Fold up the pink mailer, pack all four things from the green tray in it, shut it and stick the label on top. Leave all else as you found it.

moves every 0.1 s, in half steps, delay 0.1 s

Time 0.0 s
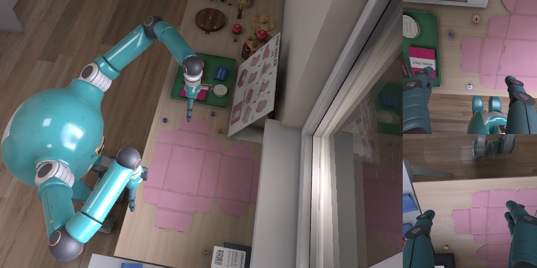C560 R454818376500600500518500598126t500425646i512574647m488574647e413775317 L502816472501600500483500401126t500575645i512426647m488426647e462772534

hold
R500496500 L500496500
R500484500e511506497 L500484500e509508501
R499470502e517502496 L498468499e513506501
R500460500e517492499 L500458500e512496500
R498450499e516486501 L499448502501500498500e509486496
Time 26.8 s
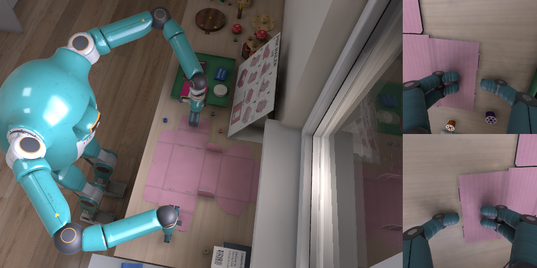C560 R483856354503599516518484597034t500474629i512525630m488525631e411788324 L507855477497599485518515597034t500526629i512475631m488475631e468766540

R502502515 L496504483t500501502
R501504510t500500502 L497504489
hold
hold
hold
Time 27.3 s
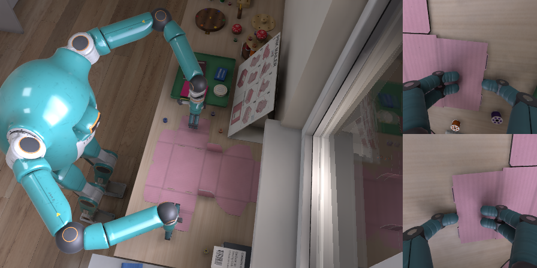C560 R484856356504599515518484597035t500472630i512525630m488525631e412788325 L506855474498599486518514597036t500528629i512475631m488475631e469766538

R501504510t500502501 L497504489t500498502
R501502513502498501500 L497502486t500497502
R501502513t500503500 L497502486t500496501
Rt500505500
Rt500506499 Lt500494500
R501504510 Lt500493499
Rt500507498 Lt500492499
R501502510t500508498 L496502491t500491498
R503498511t500509498 L497500489494502501500t500490498
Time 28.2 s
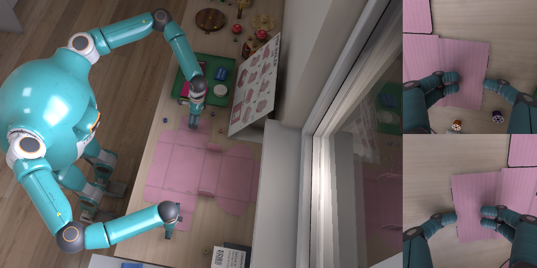C560 R484856357503599515518485597037t500470631i512525630m488525631e412788325 L506854474497599486518514597038t500530631i512475631m488475631e469766538

R503492511506500499500 L496492488492502502500
R501484513508500498500t500510497 L496484488492500502500t500490497
R501474513513500499500t500511496 L497476486489500503500t500489496
R502470515514498497500t500512495 L498470485487500501500t500488495
R503470521514498497500e496488495 L497468479485502502500
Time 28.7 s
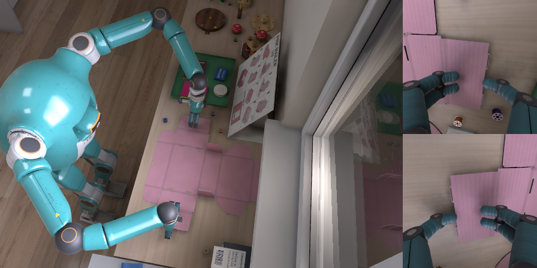C560 R484853357504598519519481596038t500470632i512525630m488525631e411787324 L506851474496598482517519597038t500530632i512475631m488475631e468766540

R504470524515498498500t500513494 L496468476485502502500t500487494
R505472527515498498500t500513495 L495470473485502502500t500487494e496492507
R505476529515498498500 L494474468485502502500t500487495e497490501
R506480532515498498500t500510498 L494478465486500503500t500488496
R505486529513500499500 L495482466486500503500t500492499
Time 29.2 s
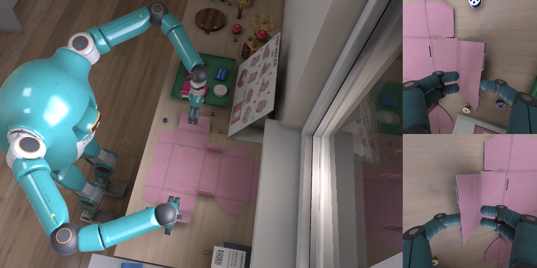C560 R484844360506595529517470594029t500478626i512525630m488525631e410784323 L505843471495596471517530594031t500523626i512475631m488475631e466763544

R503494518510500499500t500501502 L497494479t500498502
R500500507504500500500t500498503 L499500494t500502504
R498510485494500501500t500495505 L502508515504502500500t500505505
R494518465486500503500t500493505 L506518532513502499500t500507506
R492530460483500504500t500493505 L506530539515500498500t500507505
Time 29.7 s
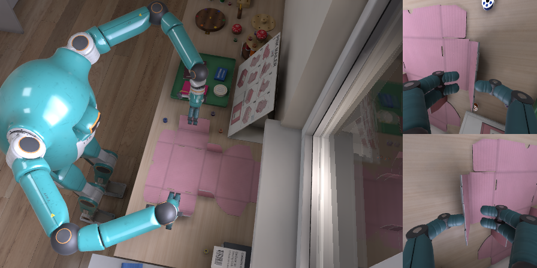C560 R484842361506595532517468593027t500481627i512525630m488525631e409784322 L505841470494595468517532593027t500518626i512475631m488475631e465763544

R494534465486500503500t500494503 L506534535515500498500t500506504
R497524479492500502500t500496500 L505524522t500504501
L500508507
Lt500501499
hold
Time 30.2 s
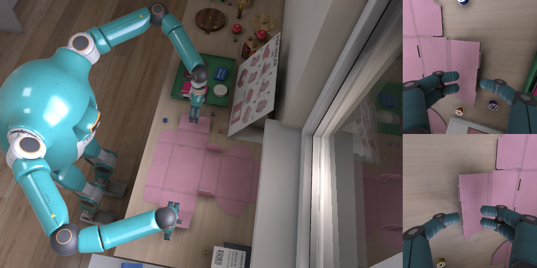C560 R483848355504597524518475595034t500474630i512525630m488525631e409785322 L506846476495597476518524595034t500525630i512475631m488475631e465764544

R500498500 L499498497
R500488507 L498488492
R501476517498500499500 L495478482503500499500
R496476540494500501500 L483478463506500499500
R489486559492500502500 L470484446508500498500e515482465
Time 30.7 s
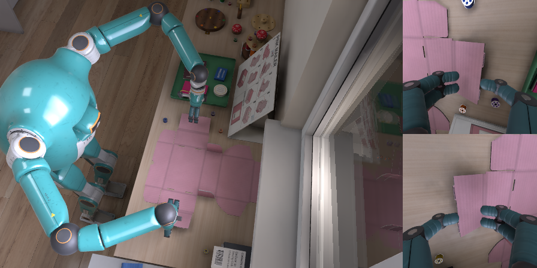C560 R483844358505597523518477596034t500473629i512525630m488525631e409784323 L505843473496597478518523596034t500526630i512475631m488475631e466763543

R472500570489500503500 L451496443510500499500e517480459
R455506571489500503500e505492503 L431506447510500499500e513484464
R435510558e485492490 L418510469e504486486
R421514540 L414512491503500499500
R427522525 L423522501
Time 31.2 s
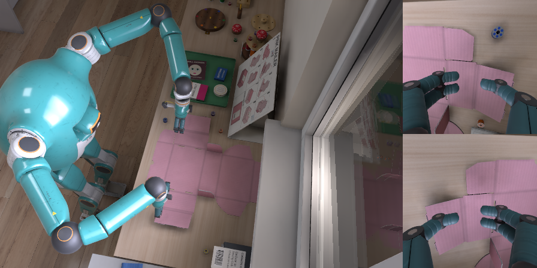C560 R469846375503599516518484597034t500473629i512525630m488525631e408782322 L486844461497599485518515597034t500526630i512475631m488475631e468758536

R448526519 L443526500
R474538512 L469538500
R492542505499500502500 L491542499
R502540501 L499538497
R502532501 L501532498
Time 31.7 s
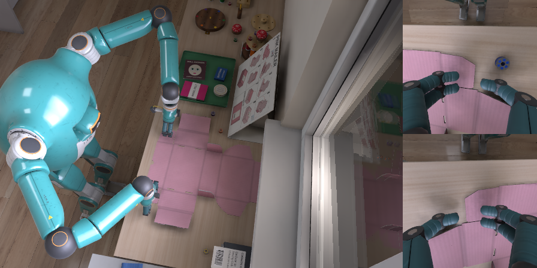C560 R462854378503599515518484597034t500473629i512525630m488525631e406785320 L479852461497599485518515597034t500526630i512475631m488475631e469761536

R500518500 L500518500
hold
Rt500500501
Lt500501501
R501504503 Lt500502501
R502502508t500499502 L500502496
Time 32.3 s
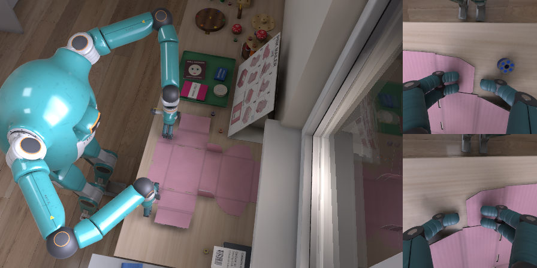C560 R462857378503599515518485597033t500474628i512525630m488525631e406787321 L479855461497599485518515597033t500525629i512475631m488475631e470763535

R504502512 L500502488t500502502
R505502515t500499502 L501502484
R505502518 L499502483
R503504521t500500502 L496502481e506498483
R503504521 L497502479e506498483
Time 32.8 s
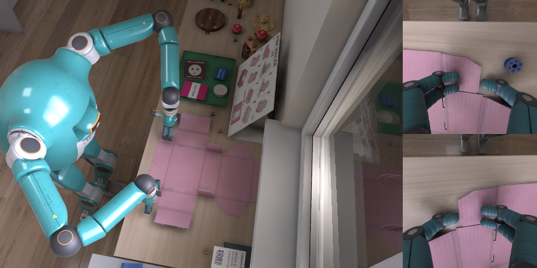C560 R463856382503599515518485597034t500473629i512525630m488525631e408788322 L478855458497599486518515597035t500527629i512475631m488475631e471764533

R503500514 L498500485497502501500e503496492
R501498510504498500500 L499498490t500497501
R500494507507498500500t500504500 L500492493494500501500t500495501
R500486507508500498500t500506499 L500486493492500502500t500493500
R502478508511500497500t500507498 L500478493487500501500t500492498
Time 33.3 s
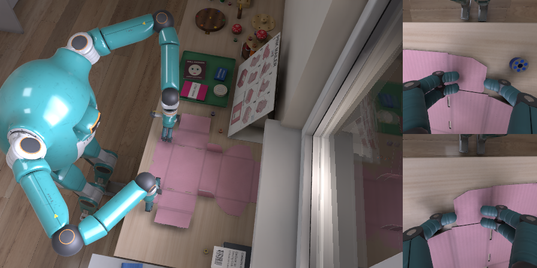C560 R464855383503599517518483597039t500469632i512525630m488525631e409788323 L478854456497599484518516597040t500532632i512475631m488475631e471762531

R501470510514500497500t500508497 L496470491487500501500t500490497
R501470513514500497500t500510496 L497468486487500501500t500489496
R503470518514498497500 L497470482486502503500t500488495
R503474521515498498500t500511496 L497472479485502502500t500487495
R503476525515498498500t500511496e500492500 L497474475485500502500t500487495
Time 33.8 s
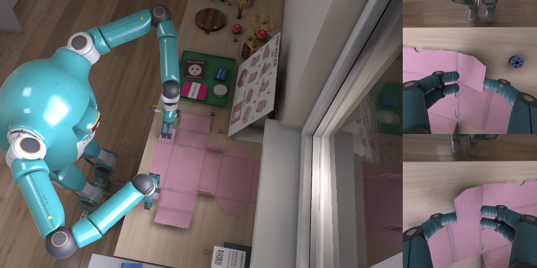C560 R464847384505596526518473595038t500470631i512525630m488525631e406786320 L478846455495597475517526595039t500531631i512475631m488475631e469761537

R504480528515498498500t500511497 L495480471486500503500t500488496
R504486528513500499500 L495484471486502503500t500491498
R503496518509500501500 L498494480t500496500
R500500507t500500503 L502502494t500500502
R497508486496500500500t500497504 L505508515506500499500t500503504
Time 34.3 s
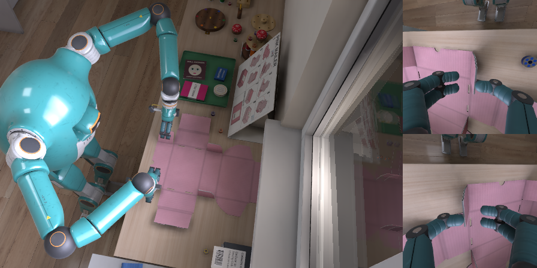C560 R465843389506594535517465592025t500482625i512525630m488525631e405784320 L477841450493594466517535592025t500517624i512475631m488475631e468760539

R493518470487500501500t500495505 L508516533511500497500t500506506
R493528462483500504500t500493505 L508526536515500498500t500507506
R494536465486500503500t500494504 L506536535513500499500t500507505
R497542475500500500500t500496501 L505542527500500500500t500505502
R498544485514500497500t500498499 L501544517487500501500t500503500e492522524
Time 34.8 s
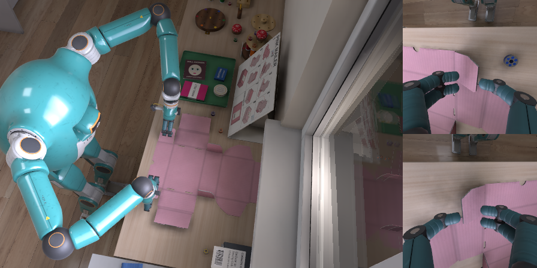C560 R463849381505597526518474595033t500475631i512525630m488525631e404784319 L479848458495597474518526595033t500525631i512475631m488475631e467761540

R499530497517500496500 L500530504485500502500t500501499
R503512507513500499500 L498514492487500501500t500500499
R505502515508500498500 L499502483492500502500
R503500521506500499500 L497498479493500503500
R502488520506500499500 L496488481493500503500
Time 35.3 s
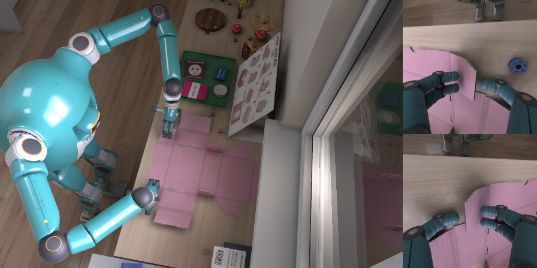C560 R464854383507593537517463591034t500474629i512525630m488525631e401789318 L478852456493593464517537591034t500526630i512475631m488475631e467766543

R503476518508500498500 L496476483492500502500
R503468521508500498500 L497468479493500500500
R504470524506500499500 L494470475494500501500
R501480517 L496482483
L500494493
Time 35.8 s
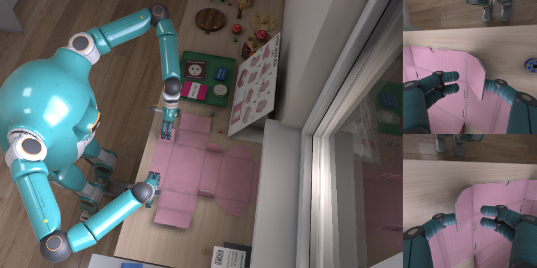C560 R465847388508591541517458589034t500474629i512525630m488525631e402788319 L477846451492591459517542589034t500526630i512475631m488475631e467764542

hold
L500500500
R501500503i500496500m500496500 L499498497i500505500m500505500
R503494514t500503499i500499499m500498499e511494505 L497494486t500498499i500502499m500502499
R504488528t500507497i500496498m500495498e518492509 L495488473t500493497i500505498m500505498
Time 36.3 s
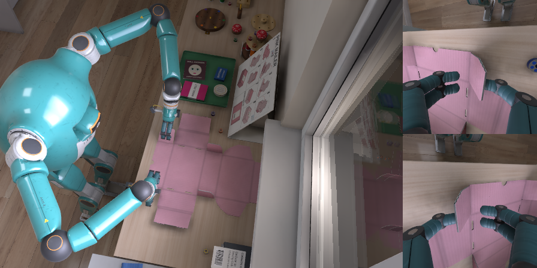C560 R465847389508591541517458589033t500474629i512523630m488523631e402788319 L477845450492591459516542589032t500526630i512477631m488477631e467764542

R504488538t500511495i500493497m500493496 L495488464t500489495i500507496m500507496
R507492542502500501500t500511495i500492497m500492496 L492492457498500499500t500489495i500508496m500508496
R507502545504500500500t500509497i500493498m500493498 L491502454496500500500t500491497i500507498m500507498
R510508544508500498500t500505500m500496500 L493508455492500502500t500495500e514508471
R508516540511500497500t500493505i500504503m500505504 L491518461489500503500t500506505i500495504m500495504
